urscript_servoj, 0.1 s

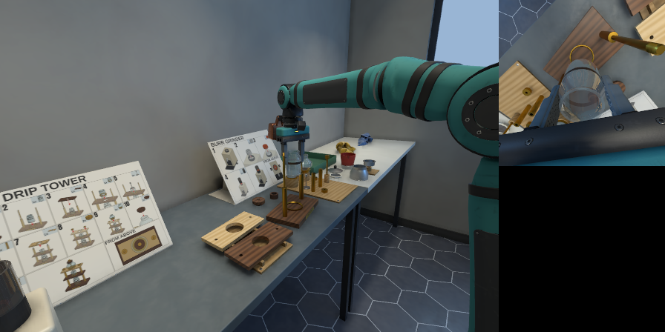R joints 35 4 87 0 89 0, 585 -362 215, -1 1 -100, 57 82 0, 56. Camera 263 397 443, 54 -79 -29, -83 -55 -6
servoj([0.6045, 0.0719, 1.5230, 0.0009, 1.5570, -0.0017])
rq_move(124)

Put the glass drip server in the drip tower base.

servoj([0.6041, 0.0707, 1.5635, 0.0009, 1.5179, -0.0014])
rq_move(146)
